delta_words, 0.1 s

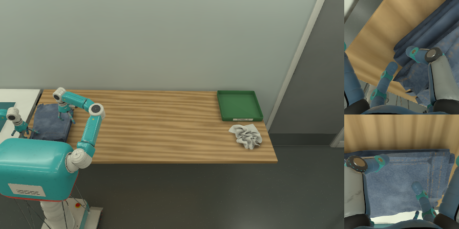R -679 1468 1397, 1 100 -1, -70 0 -71, 50, tips 0 -32 123, 96 0 109, 0 32 123, -96 0 108. L -964 1571 1307, 11 99 1, -4 0 100, 22, tips 0 18 124, 96 0 108, 0 -18 125, -93 0 111. Base. Camera 1643, 3 71 70, 100 -4 0

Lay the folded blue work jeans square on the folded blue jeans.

R right 0t500500500i500500500m500500500r500500501 L right 1 up 15 tipleft 1 close 5t500497499i500500500m500502499r497500497 B500500500
